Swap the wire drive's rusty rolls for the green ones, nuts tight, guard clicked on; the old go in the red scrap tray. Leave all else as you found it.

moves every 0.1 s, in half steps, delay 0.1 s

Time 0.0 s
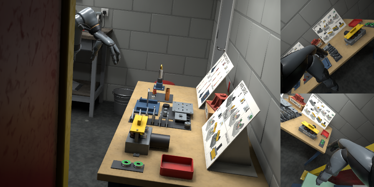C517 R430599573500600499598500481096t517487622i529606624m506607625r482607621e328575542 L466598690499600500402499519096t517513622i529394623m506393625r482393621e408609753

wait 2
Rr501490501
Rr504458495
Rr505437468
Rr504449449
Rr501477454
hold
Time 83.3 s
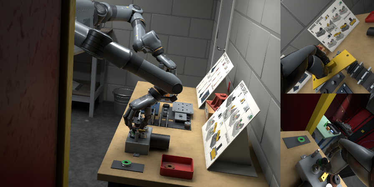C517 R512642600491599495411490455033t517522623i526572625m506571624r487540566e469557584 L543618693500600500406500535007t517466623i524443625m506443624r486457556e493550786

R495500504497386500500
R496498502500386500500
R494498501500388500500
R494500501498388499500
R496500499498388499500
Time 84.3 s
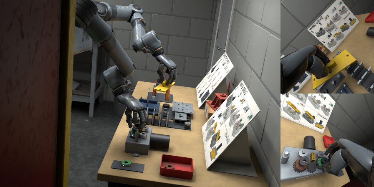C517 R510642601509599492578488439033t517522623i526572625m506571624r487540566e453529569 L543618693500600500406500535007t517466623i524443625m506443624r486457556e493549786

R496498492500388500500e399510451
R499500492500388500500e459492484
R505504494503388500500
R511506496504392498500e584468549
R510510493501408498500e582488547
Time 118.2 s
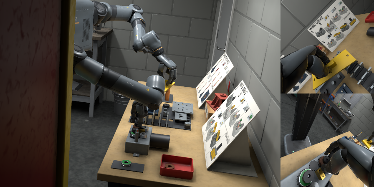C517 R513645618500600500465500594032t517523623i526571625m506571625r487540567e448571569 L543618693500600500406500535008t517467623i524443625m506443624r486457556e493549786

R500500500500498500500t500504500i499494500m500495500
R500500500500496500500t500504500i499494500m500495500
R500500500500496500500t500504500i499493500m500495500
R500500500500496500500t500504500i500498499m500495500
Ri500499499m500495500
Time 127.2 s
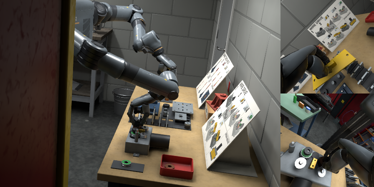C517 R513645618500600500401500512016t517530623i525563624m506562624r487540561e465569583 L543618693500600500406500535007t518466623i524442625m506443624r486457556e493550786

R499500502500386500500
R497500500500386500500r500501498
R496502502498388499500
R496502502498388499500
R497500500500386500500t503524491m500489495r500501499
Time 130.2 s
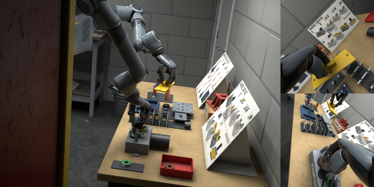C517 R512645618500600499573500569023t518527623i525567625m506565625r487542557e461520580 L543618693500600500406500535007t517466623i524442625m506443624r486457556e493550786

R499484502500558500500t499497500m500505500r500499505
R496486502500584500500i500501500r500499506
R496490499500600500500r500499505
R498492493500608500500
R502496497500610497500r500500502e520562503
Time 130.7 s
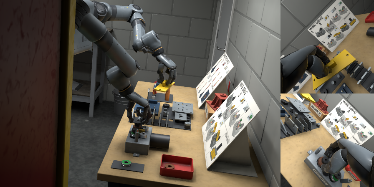C517 R511642618499600500600501507032t517523623i526572625m506571625r487540565e449530566 L543618693500600500406500535007t517466623i524442625m506443624r486457556e493550786

R505500504498612499500
R504500508498612499500
R501500506498614499500
R499500502498612499500
R500500503500612500500
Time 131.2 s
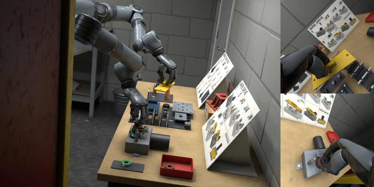C517 R512642618500600500556500417032t517523623i526572625m506571625r487540566e459545572 L543618693500600500406500535007t517466623i524442625m506443624r486457556e493550786

R502500504500612500500
R502502504499612502500
R502502504499614502500e527532541
R502502501500612500500e527508538
R503500500500610500500e519496527
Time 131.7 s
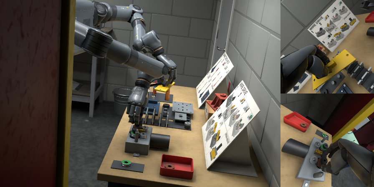C517 R512642619500600500456500410032t517523623i526572625m506571625r487540566e469558583 L543618693500600500406500535007t517466623i524442625m506443624r486457556e493550786

R501500498500610500500
R503498500500610500500 Lt505461479
R501500498500612500500
R500500497500612500500
R500502497501610498500
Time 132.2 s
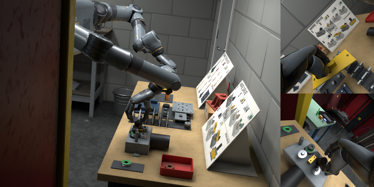C517 R513642619500600499400499493032t517523623i526572625m506571625r487540566e469563586 L543618693500600500406500535007t517466623i524443625m506443625r486457556e493550786

R500502497501612498500
R500504497500614500500
R500508497500610500500
R500512497500594497500
R500514500500572497500
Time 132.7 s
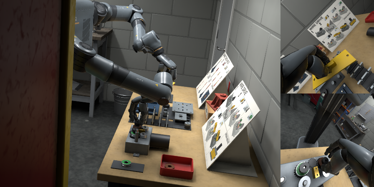C517 R513643618499600499442500582032t517523623i526572625m506571625r487540566e456570574 L543618693500600500406500535007t517466623i524443625m506443625r486457556e493550786

R502510501501540498500
R500506500501514498500
hold
hold
R500500500t500501501i500497500m500498500
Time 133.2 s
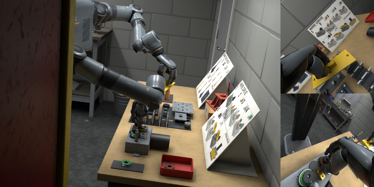C517 R513645618500600500465500594032t517523623i526572625m506571625r487540566e448571569 L543618693500600500406500535007t517466623i524443625m506443625r486457556e493550786

R500500500500496500500t500504501i499494500m500495500
Rt500504500m500495500
R500500500500496500500t500506500i499494500m500495500
Rt500505500i500499500m500495500
R500500500500496500500t500504500m500495500
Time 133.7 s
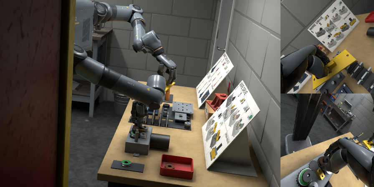C517 R513645618500600500462500593022t517527624i525566625m506566625r487540566e449571569 L543618693500600500406500535007t517466623i524443625m506443625r486457556e493550786

Rt500504499i500495499m500498499
R500500500500494500500t501513496i499490497m500495497r500500498
R500500500498478499500t502518494i499488497m500492496r500500497
R500500500500456497500
R500500500500426500500t501517495i499488497m500492497r500500497
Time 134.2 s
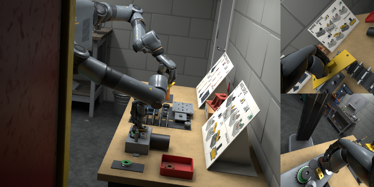C517 R513645618500600500451501587018t517530623i525565625m506564624r487540564e451571571 L543618693500600500406500535007t517466623i524443625m506443625r486457556e493550786

R499500502500402500500r500500497
R499500502500390500500
R499500502500388500500t502520493i499488496m500491497r500500497
R499500502498388499500t502523492i499487496m500490496
R499500502498386499500t502525491i499486495m500489496r500501497
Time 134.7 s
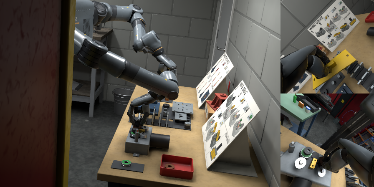C517 R513645618500600501401500512017t517530623i525564625m506563624r487541560e465568583 L543618693500600500406500535007t517466623i524443625m506443625r486457556e493550786

R497500500498386499500 Lt507461479
R497500500498388499500r500501498
R497500500498388499500r500501499
R497500500500386500500
R497500500500388500500
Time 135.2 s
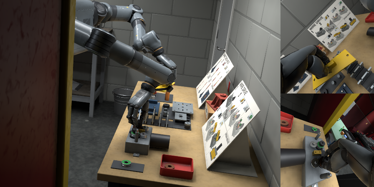C517 R513645619501600500440501420017t517530624i525563625m506562624r487542557e472558587 L543618693500600500406500535007t517466623i524443625m506443625r486457556e493550786

R497500500500390500500
R496502499500390500500
R497502498500388500500
R497500498500388500500
R497502498500388500500
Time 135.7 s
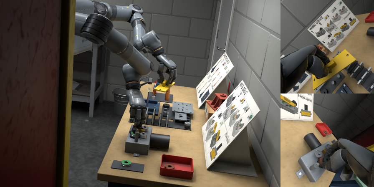C517 R513645619500600500540500408017t517530624i525563625m506562624r487542557e468545581 L543618693500600500406500535007t517466623i524443625m506443625r486457556e493550786

R497502498500388500500
R498500496500388500500e451448462
R500502497503388500500
R498502496502388501500
R497500498502388501500e463468482
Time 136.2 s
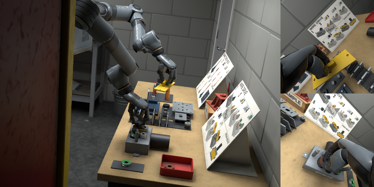C517 R512645619500600499599500489017t517530623i525563625m506562624r487542557e457532572 L543618693500600500406500535007t517466623i524443625m506443625r486457556e493549786

R498498499502392501500e499458514
R501496498503410500500
R503492500503432500500
R503492500502464501500
R500496500502488501500
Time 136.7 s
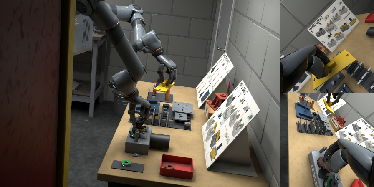C517 R512644618501600499576500565017t517530623i525564625m506563625r487542557e459520578 L543618693500600500406500535007t517466623i524443625m506443625r486457556e493550786

Rt503521493i499487496m500490496r500501499
Rt502517495i499489497m500493497
R501498498
R502488501
R503476502500508500500
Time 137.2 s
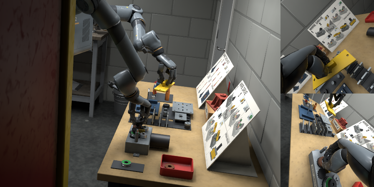C517 R512643618500600500575500567017t517530623i525564625m506563625r486543556e460518580 L543618693500600500406500535007t517466623i524443625m506443625r486457556e493550786

R520458507500536500500
R543448513500566500500
R571462522500584500500t502520493i499488496m500491496
R595486527500590500500t502523492i499487496m500490496
R607502531500592500500t503525491i499486495m500489495e562554537
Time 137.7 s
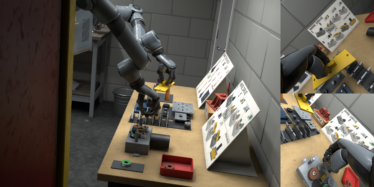C517 R521634621500600500595500530017t517530623i525564625m506563624r486543556e458515579 L543618693500600500406500535007t517466623i524443625m506443625r486457556e493550786

R607512531500590500500e577554567
R577542528500572500500
R544576518501554498500
R518598506500536497500
R504600501500522497500
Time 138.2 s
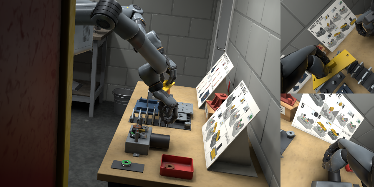C517 R544645628499600500590501457017t517530623i525563625m506563624r486543556e475532592 L543618693500600500406500535007t517466623i524443625m506443625r486457556e493550786

R498584499498512499500
R500560500498506499500
R502538501
R500522500t502522492i499488496m500491496
Rt502517494i499490497m500493497
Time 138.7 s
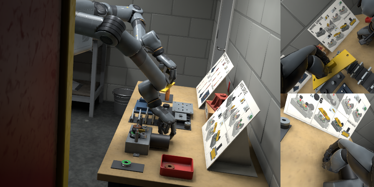C517 R544661628499600500586500449017t517530623i525563625m506563624r486543556e479548599 L543618693500600500406500535007t517466623i524443625m506443625r486457556e493550786

R498502499
hold
hold
Rt501514496i499492498m500495498
Rt500505499i500497499m500498499
Rt500499500i500501500m500501500
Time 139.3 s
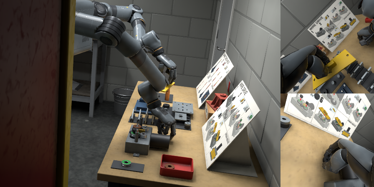C517 R544662628500600500586500450018t517529623i525564625m506563624r486543556e479549599 L543618693500600500406500535007t517466623i524443625m506443625r486457556e493550786

Rt500499500i500501500m500501500
Rt500498500i500502500m500502500
Rt500498500i500502500m500502500
Rt500495500i501507500m500506500r500499502
Ri501505500r500498506
Rr500498507
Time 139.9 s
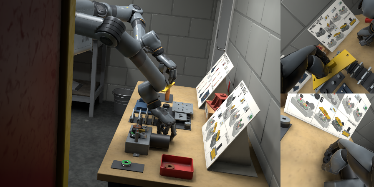C517 R544663628500600500586500450028t517524623i526569625m506568624r486542557e479549599 L543618693500600500406500535007t517466623i524443625m506443625r486457556e493550786

Rr500498506
R500496500r500499505
R500480500500502497500
R500458500498506496500r500500502
R499422502498514496500
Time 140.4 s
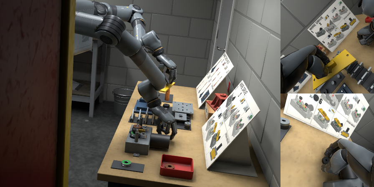C517 R544661628501600500586499449032t517522623i526571625m506571624r487540566e479547599 L543618693500600500406500535007t517466623i524443625m506443625r486457556e493550786

R494392501498528499500r500500501
R482386497500548500500
R466404492499568502500
R447444484500586503500
R432480481500600503500
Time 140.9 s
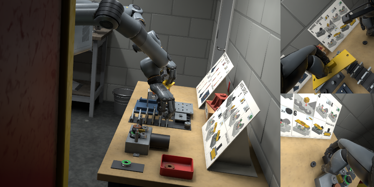C517 R539634627503600498557497418032t517522623i526571625m506571624r487540567e477533597 L543618693500600500406500535007t517466623i524443625m506443625r486457556e493550786

R424498477500606503500
R421502478498606503500e504524501
R420500477498608503500
R424504477500604503500
R443514482500586503500
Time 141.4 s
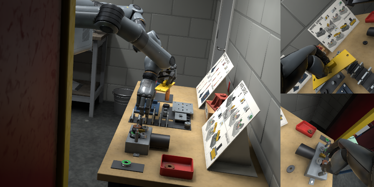C517 R521633621500600497473498404032t517522623i526571625m506571624r487540567e477537596 L543618693500600500406500535007t517466623i524443625m506443625r486457556e493549786

R464522488500566503500
R484522495499542502500
R496518499499524502500
R499512502
R500506500500504500500
